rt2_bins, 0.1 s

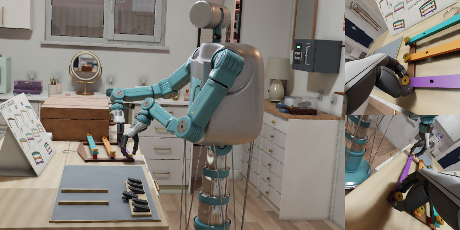R 425 -298 36, 0 0 -100, 0 100 0, 34, tips 15 22 125, 24 71 125, 7 71 126. L 397 20 38, 0 0 -100, -77 -64 0, 34, tips 15 -22 124, 24 -71 125, 6 -72 125. Base. Camera 559 2048 530, -16 -97 -15, -99 16 5

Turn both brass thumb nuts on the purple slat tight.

0 128 128 128 128 128 128 173 128 130 128 128 127 129 128 126 128 128 128 128 128 128 128 170 128 126 128 128 129 128 128 129 128 128 128 128
